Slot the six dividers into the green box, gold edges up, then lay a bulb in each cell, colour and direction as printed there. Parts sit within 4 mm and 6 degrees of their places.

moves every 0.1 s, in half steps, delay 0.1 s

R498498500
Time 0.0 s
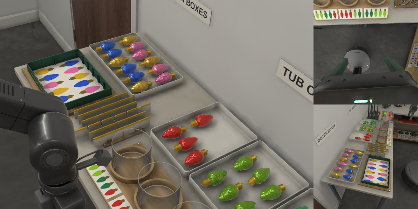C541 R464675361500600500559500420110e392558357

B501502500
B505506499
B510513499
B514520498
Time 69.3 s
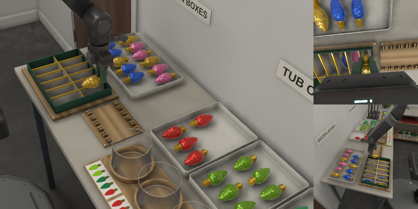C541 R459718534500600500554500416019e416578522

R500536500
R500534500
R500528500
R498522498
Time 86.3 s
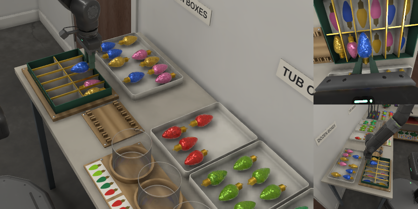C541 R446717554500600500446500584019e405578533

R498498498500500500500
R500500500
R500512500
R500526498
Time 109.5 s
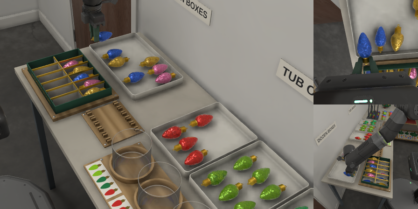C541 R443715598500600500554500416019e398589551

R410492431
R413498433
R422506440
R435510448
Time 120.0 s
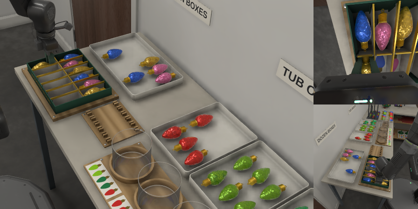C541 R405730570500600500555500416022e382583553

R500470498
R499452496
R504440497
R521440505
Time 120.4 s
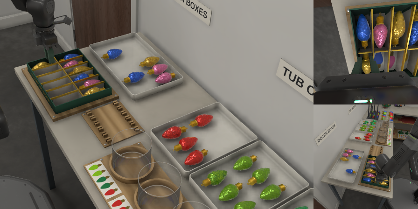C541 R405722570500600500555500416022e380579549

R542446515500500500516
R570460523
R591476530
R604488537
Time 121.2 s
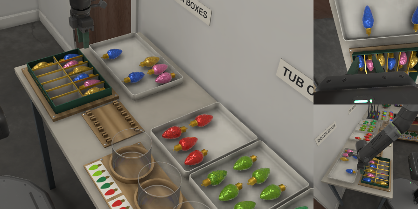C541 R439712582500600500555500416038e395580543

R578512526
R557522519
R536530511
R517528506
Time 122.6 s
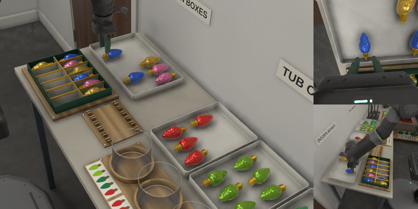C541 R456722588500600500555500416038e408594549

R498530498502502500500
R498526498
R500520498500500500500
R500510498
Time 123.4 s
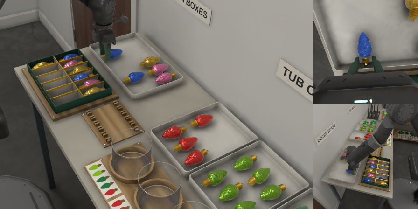C541 R456730588500600500554500416038e410599552

hold
hold
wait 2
R500482498
R500466498
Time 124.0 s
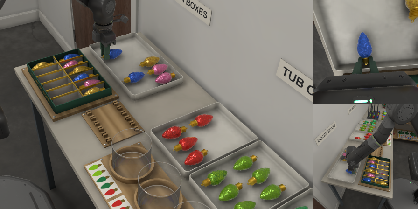C541 R456730588500600500554500416019e410599552

R498448498
R496440497
R478442485
R458452469
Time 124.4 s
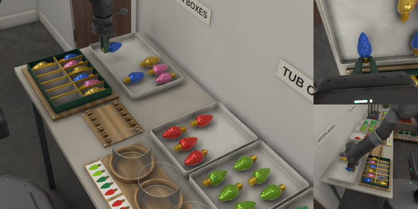C541 R456720588500600500554500416019e407593549

R432466455
R412480441
R399490435
R396494431
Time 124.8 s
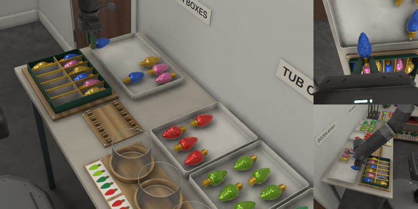C541 R442713580500600500554500416019e398581543

R396498433
R398500433
R403502436
R410502441
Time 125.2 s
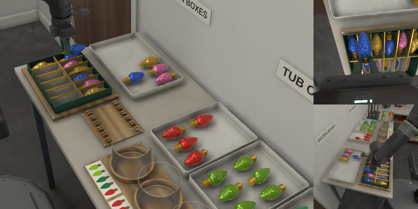C541 R419713565500600500554500416019e386572537

R423506448
R434510454
R453516468
R473520481
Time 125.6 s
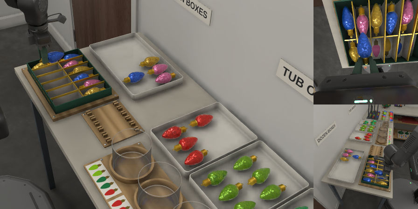C541 R402714554500600500554500416019e378568535

R489514491
hold
hold
hold
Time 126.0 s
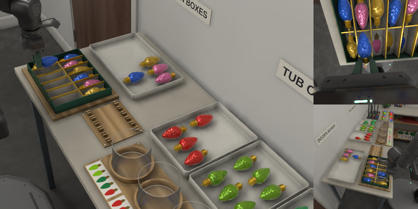C541 R398717552500600500554500416019e376569538

hold
hold
R500500500
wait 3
R500512498
R500526498
R500536498
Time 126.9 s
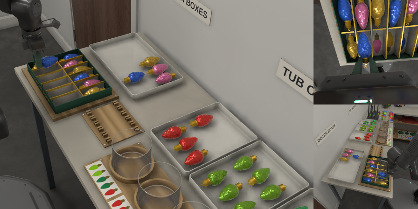C541 R398718552500600500554500416019e377570539

R500538498
R500534498
R500528498
R502524498
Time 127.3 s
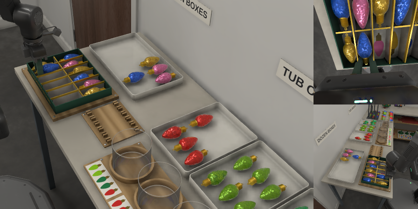C541 R398726552500600500554500416019e379577547

R500518498502500500503
R500508498
R500502498500500500500
hold
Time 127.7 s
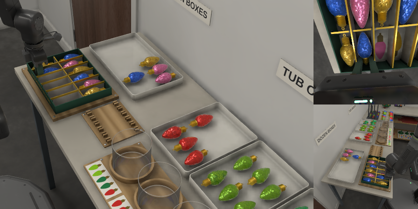C541 R398730552500600500554500416019e381581550

hold
hold
hold
R500484498
R500468498
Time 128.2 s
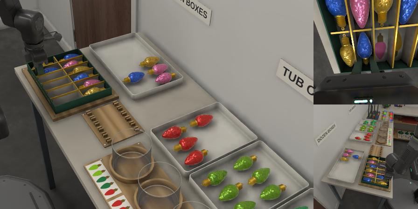C541 R398730552500600500554500416022e381581551

R499452496
R504442497
R524440499
R549446502500500500516
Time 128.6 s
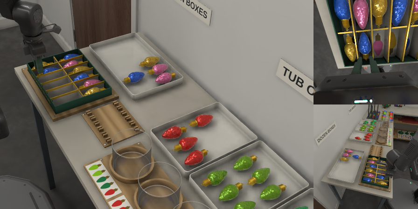C541 R399721552500600500554500416022e378572542

R579460506
R604476507
R618488507
R620496507
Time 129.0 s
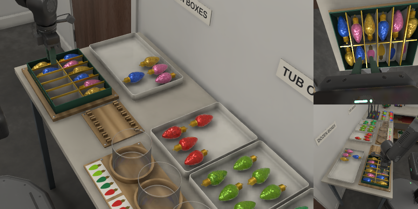C541 R412712553500600500554500416022e385568532

R620498508
R622500508
R622500508
R622498506
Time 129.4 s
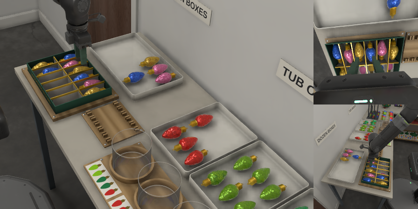C541 R441711555499600500554500416038e400573531

R622498506
R622498508
R620500508
R620498508
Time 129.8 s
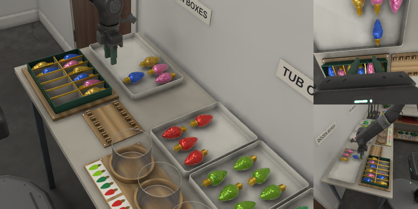C541 R468711557499600500554500416038e414582530

R620498508
R620498508
R616502507
R612504508
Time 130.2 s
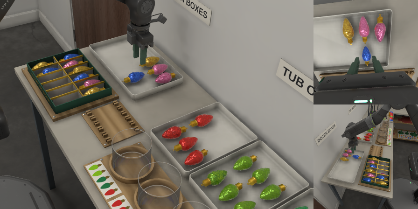C541 R492711558499600500554500416038e428595530

R604506509
R592512508
R567522505
R545528502
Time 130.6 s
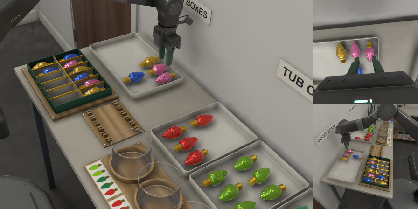C541 R518713560499600500554500416038e440614531

R522526501
R506522499
R498514500
R498508500
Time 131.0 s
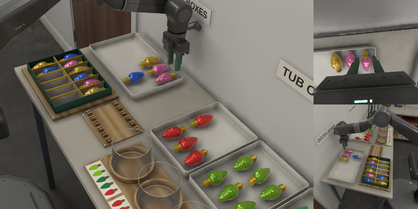C541 R524719561500600500554500416038e444623531

R498504500
hold
hold
hold
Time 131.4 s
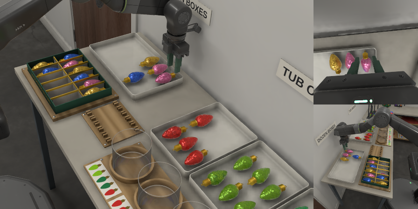C541 R524721561500600500554500416038e444624532

hold
hold
R496496501
hold
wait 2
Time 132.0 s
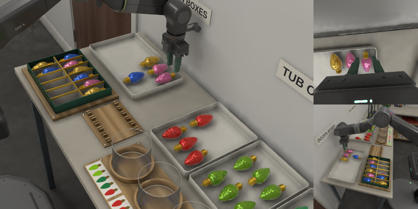C541 R524721561500600500554500416038e444624532

R498512498
R498526500500498500500
R498532500
R498530502
R496526501
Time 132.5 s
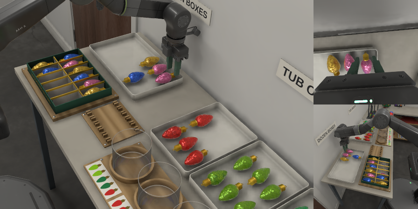C541 R524725561500600500555500416038e445627532

R498520498
R498510498
hold
hold
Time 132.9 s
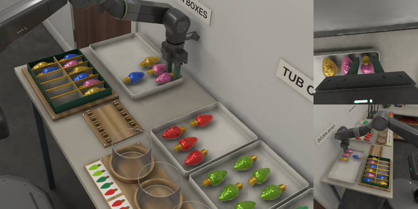C541 R524730561500600500555500416038e446629533

R498498500500500500479
hold
hold
hold
hold
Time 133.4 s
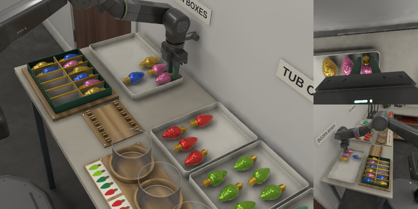C541 R524730561500600500555500416019e446630533

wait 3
R500482498
R500466498
R498448498
R494438499
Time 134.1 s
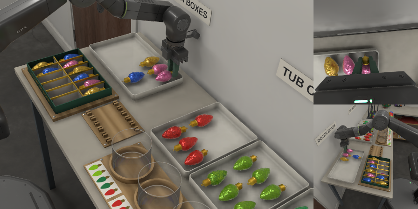C541 R524727561500600500555500416019e445628532

R475442497
R451452494
R418466491
R395478487
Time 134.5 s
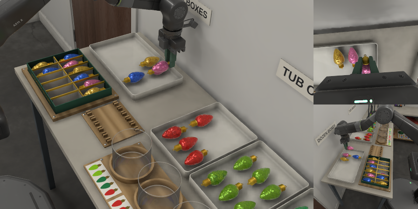C541 R519715561500600500555500416019e441615531

R383488487
R379494488
R377498488
R377498486
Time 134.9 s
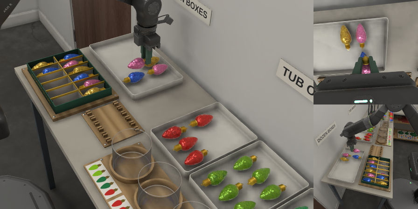C541 R495712558500600500555500416019e428595530

R375500484
R375500484
R377498486
R377498486500502500500
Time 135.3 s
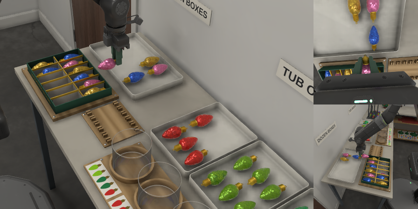C541 R468713555500600500555500416019e414582530

R379500486
R381500485
R387500487
R397502487
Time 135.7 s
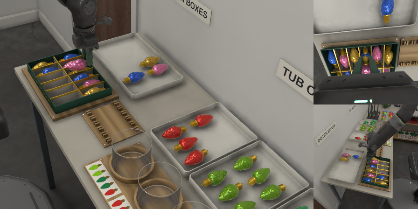C541 R442713553501600500554500416019e401573530

R412506487
R424510490
R447516493
R469520496
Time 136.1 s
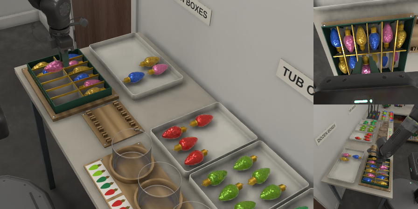C541 R422714550501600500554500416019e390570532

R485514496
R496504499500500502500
hold
R500498498
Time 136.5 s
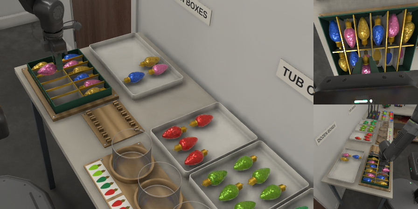C541 R417717550500600500554500416019e390571535

R500500498
R500512498
R500526498
R500534498
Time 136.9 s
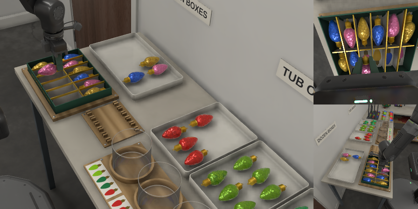C541 R418718550500600500554500416019e390572536

R500536500
R500534500
R498530498
R498524498
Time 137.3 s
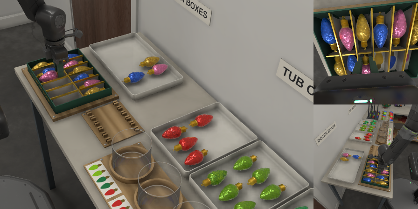C541 R418726550500600500554500416019e394578542

R500516498500500500503
R500508498
hold
hold
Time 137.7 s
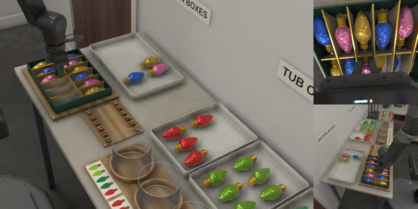C541 R418730550500600500554500416022e396582545

hold
hold
R500484498
R500468498
R499452496
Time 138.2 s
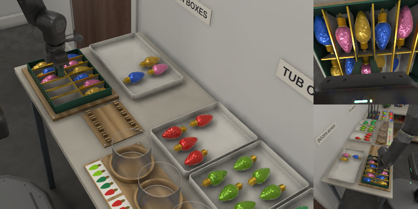C541 R418729550500600500554500416022e395581544

R502442498
R521440505
R544446514500500500515
R572462525
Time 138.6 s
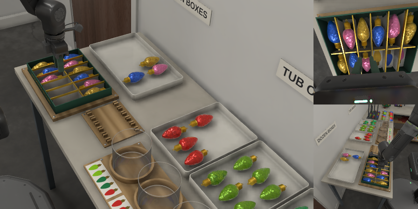C541 R419717550500600500554500416022e391572535

R593476534
R606488539
R608494538
R610498538
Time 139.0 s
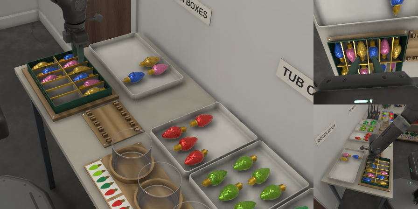C541 R438711557499600500554500416037e398573532

R610498538
R610498540
R610498538
R606502537
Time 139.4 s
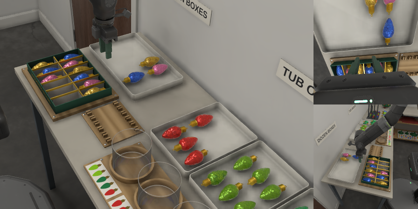C541 R463711566499600500554500416037e410583535

R599504535
R591508532
R581512530
R559522520
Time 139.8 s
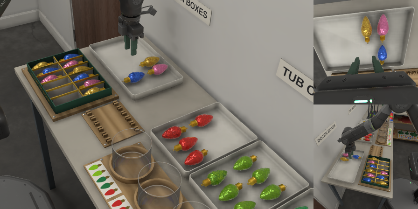C541 R482712573499600500554500416037e422596538

R538530513
R517528506
R504522501
R500512498
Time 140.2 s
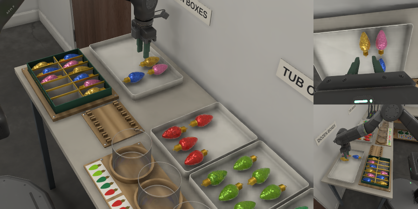C541 R494718578499600500554500416037e428606541

R498508498
hold
hold
hold
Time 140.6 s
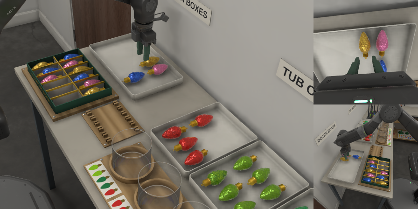C541 R494721578500600500554500416037e428607542

R500512500
R500526500
R498532498
R498530498
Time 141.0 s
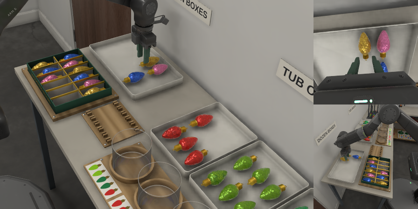C541 R495725578500600500554500416037e429609542

R498526498
R498520500
R500510500
R500502498
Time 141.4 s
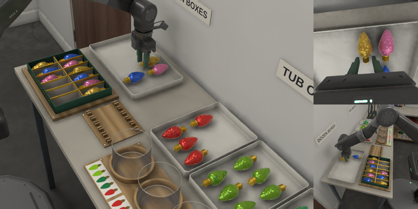C541 R494730578500600500554500416037e430613543

hold
R498498498500500500480
hold
hold
hold
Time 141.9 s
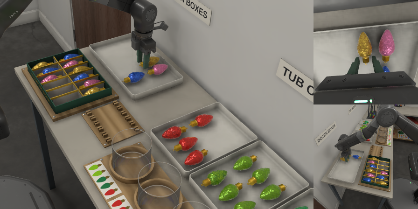C541 R494730578500600500554500416037e431613543

hold
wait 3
R500484498
R500466498
R498448498
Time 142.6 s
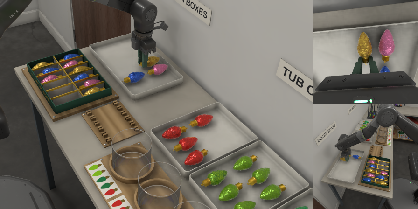C541 R494729578500600500554500416019e430613543

R494438497
R478442487
R456452475
R428468461
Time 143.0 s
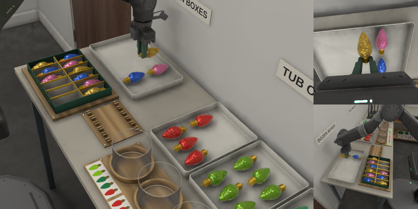C541 R493717577500600500554500416019e427604540

R406480448
R397488441
R393494439500500500500
R391498438
